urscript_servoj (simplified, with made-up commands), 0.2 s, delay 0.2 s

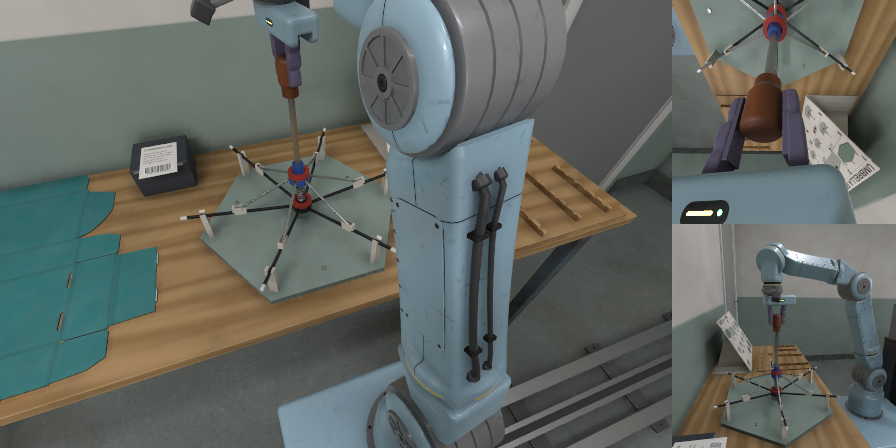R joints -9 14 0 70 -40 119 46, 506 73 1061, 0 0 -100, 97 24 0, 32. Torso joints 282. Base. Camera 14 159 1267, 63 -22 -75, -33 -95 0
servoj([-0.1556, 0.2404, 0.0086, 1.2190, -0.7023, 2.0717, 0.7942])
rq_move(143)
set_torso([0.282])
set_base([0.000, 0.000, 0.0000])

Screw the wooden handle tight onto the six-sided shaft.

servoj([-0.2239, 0.2276, -0.1212, 1.2392, -0.6668, 2.0624, 1.6074])
rq_move(157)
